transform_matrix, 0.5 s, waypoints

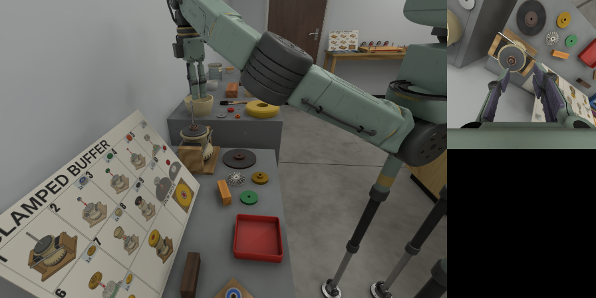R 732 -223 280, -1 0 -100, -48 88 1, 45. Camera 620 438 470, 4 -85 -52, -100 -3 -4
matrix: -0.878 -0.478 -0.012 0.732 -0.478 0.879 0.001 -0.223 0.010 0.007 -1.000 0.280; gripper: 0.045

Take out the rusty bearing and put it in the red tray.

matrix: -0.878 -0.479 0.000 0.756 -0.479 0.878 0.001 -0.249 0.000 0.001 -1.000 0.222
